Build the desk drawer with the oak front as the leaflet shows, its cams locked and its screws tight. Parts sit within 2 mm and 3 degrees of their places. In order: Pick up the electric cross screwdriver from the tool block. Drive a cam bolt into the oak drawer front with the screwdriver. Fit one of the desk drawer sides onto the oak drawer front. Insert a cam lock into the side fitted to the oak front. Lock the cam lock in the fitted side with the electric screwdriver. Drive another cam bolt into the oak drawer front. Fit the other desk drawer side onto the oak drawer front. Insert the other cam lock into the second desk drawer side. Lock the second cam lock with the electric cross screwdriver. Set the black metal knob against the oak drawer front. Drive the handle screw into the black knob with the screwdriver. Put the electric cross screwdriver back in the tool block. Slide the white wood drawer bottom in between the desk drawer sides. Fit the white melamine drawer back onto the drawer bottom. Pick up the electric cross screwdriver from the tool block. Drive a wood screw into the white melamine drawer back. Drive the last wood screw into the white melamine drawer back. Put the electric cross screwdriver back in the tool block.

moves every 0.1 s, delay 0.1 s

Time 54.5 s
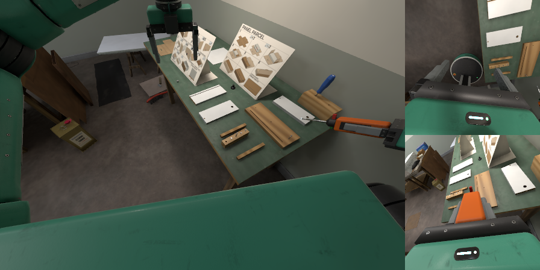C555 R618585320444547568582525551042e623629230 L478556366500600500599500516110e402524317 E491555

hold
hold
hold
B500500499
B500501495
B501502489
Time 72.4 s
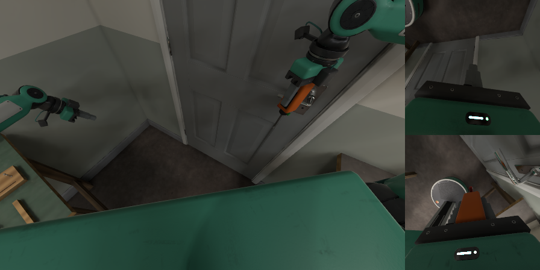C555 R567571332500600500592500540042e646517282 L360631367540587530440500580000e342565259 E491555

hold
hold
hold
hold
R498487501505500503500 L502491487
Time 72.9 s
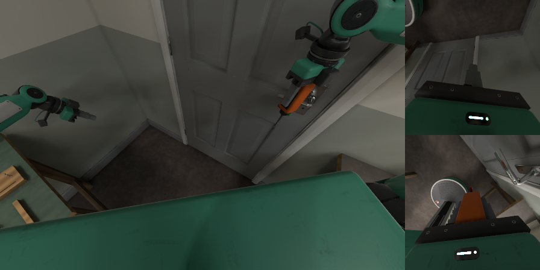C555 R568571331500600500592500540042e647518282 L360630367540587530440500580000e342565259 E491555

R497474504510500507500 L504481473
R497461504515500511500 L506471459
R496452505519500514500 L507468454
R497448504521501515500 L506473461
R498448503521500514500 L505481471
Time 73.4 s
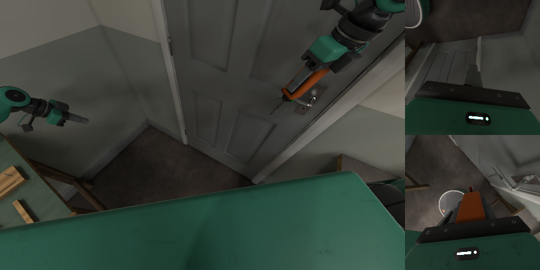C555 R566559334488598517591505540042e652523275 L362622355539587531439500580000e338560243 E491555

R499457502517500512500 L503490485
R500470500512500508500 L501496495
R500484499507500504500
hold
hold
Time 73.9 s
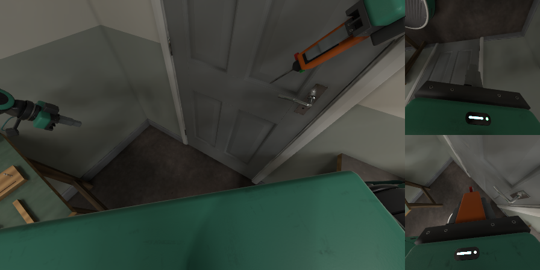C555 R565537335468583545590511543042e655532269 L364615345540587530439500580000e337558235 E491555

hold
hold
hold
R501499498
hold
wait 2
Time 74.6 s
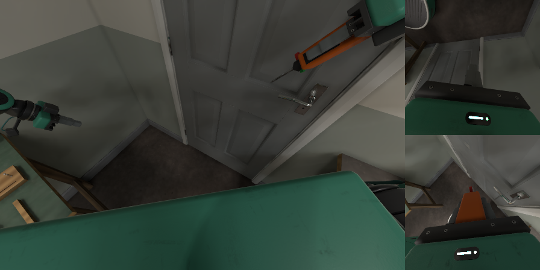C555 R565537335468583546590511543042e656532269 L364616345540587530439500580000e337558235 E491555

B502501500
B507506500
B515514500
B522522499
R496499501500500500500 B530528499
B536533500
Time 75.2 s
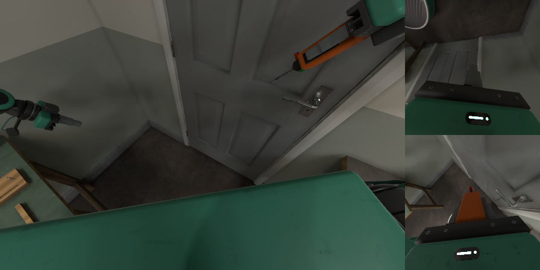C555 R565538335468583546590511543042e654532269 L363615345540587530439500580000e336558236 E491555

B541538500
R499498499 B544542500
B548545500
B549546500
B550547499
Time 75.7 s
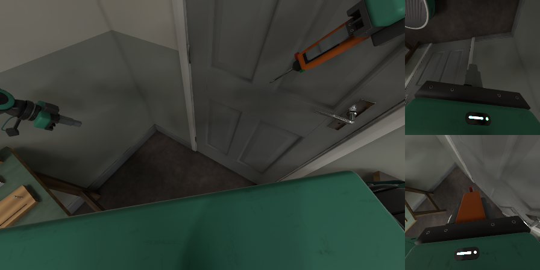C555 R565538335468583546590511543042e655532269 L363615345540587530439500580000e337558236 E491555

B549546499
B546543500
B542539500
B538535500
B532530500
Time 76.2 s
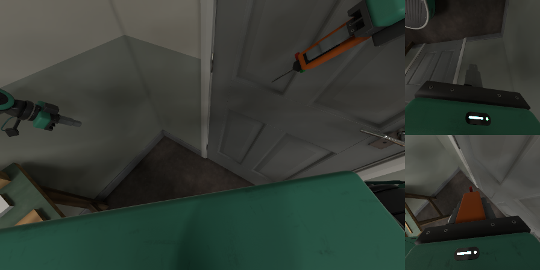C555 R565537335468583546590511543042e656532268 L364616345540587530440500580000e338558235 E491555

B525523500
B518517499
B510509500
hold
hold
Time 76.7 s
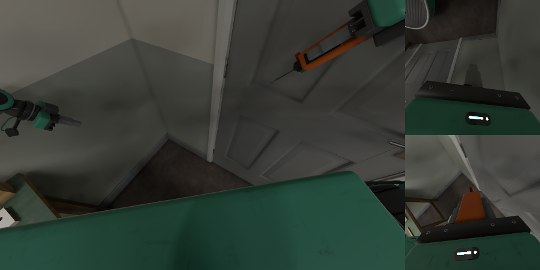C555 R566537334468583546590511543042e657533268 L364616344540586530440500580000e338558234 E491555

hold
hold
hold
L492500487500499500500
L485500472500498500500
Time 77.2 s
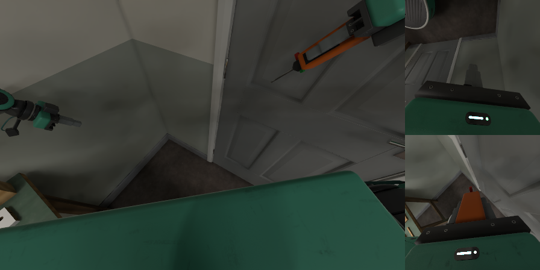C555 R565538335468583546590511543042e656532268 L364616345540587530439500580000e337558235 E491555

L477501459500497500500
L472502452500496500540
L470503450500495500540
L470504450500495500540
L470503450499495500540
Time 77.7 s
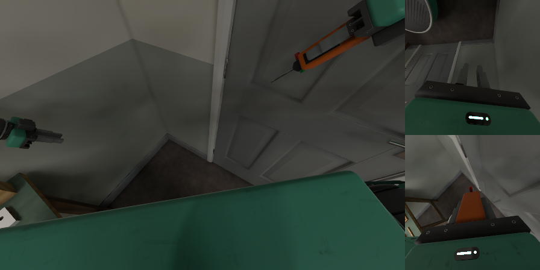C555 R565537335468583546590511543042e656532269 L351617324538587533434500575032e338553215 E491555

L471503450499494500540
L470503450500493500537e512488460
L470503450500494500500e513492463
L470503450500494500500
L470503450500493500500
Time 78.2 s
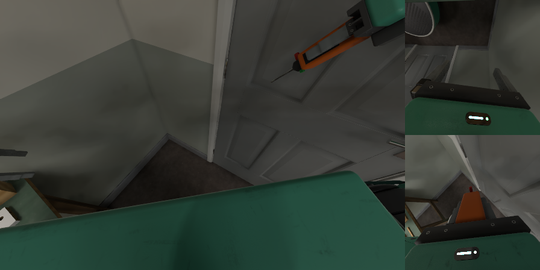C555 R565537335468583546590511543042e656532269 L336619300534587536427500568108e344546192 E491555

L470503450499493500500
L470503450499493500500
L470503450500494500500e515498474
L471503451500494500500
L470503451500494500500
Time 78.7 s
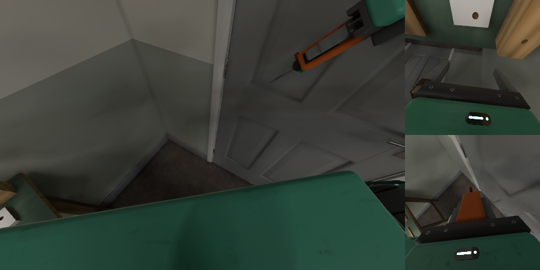C555 R565538335468583546590511543042e656532269 L318621270529587540418500558108e352543176 E491555

L470503450500495500500
L470503449500496500500
L472504453500496500500
L481511467
L490517483500498501500
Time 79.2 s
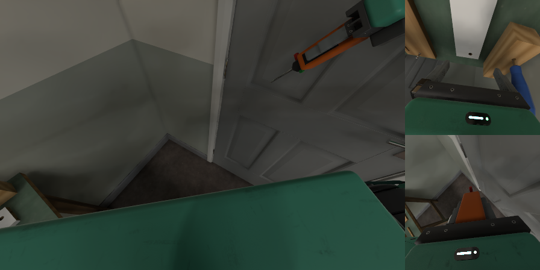C555 R565538335468583546590511543042e656532269 L302624244526586543413501550108e357543168 E491555

L497513494
hold
hold
hold
hold
L511509498
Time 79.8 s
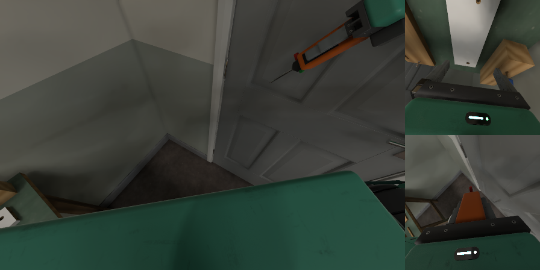C555 R565538335468583546590511543042e656532269 L299629240524587544413500549108e357545168 E491555

L520518496e507503491
L516513496e507504491
hold
hold
hold
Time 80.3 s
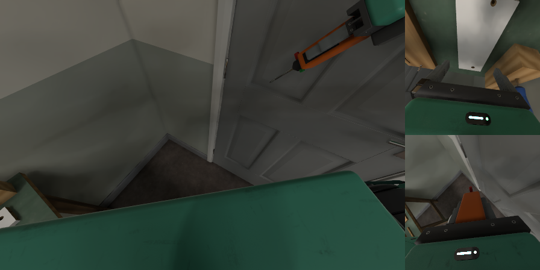C555 R565537335468583546590511543042e656532269 L305634239524587544412500548108e359546165 E491555

L500514500
L501527501
L502528503
L502522504
L503517505500499500500
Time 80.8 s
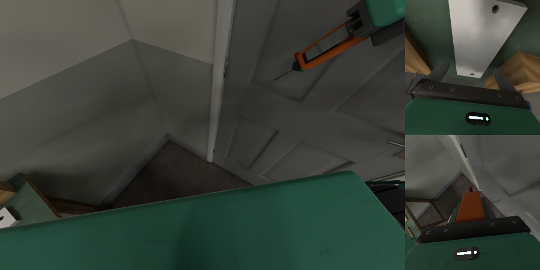C555 R565538335468583546590511543042e656532269 L305641239524587543413500549108e357549168 E491555

L504513505
L503506502
L502501500
hold
L501500500500500500460
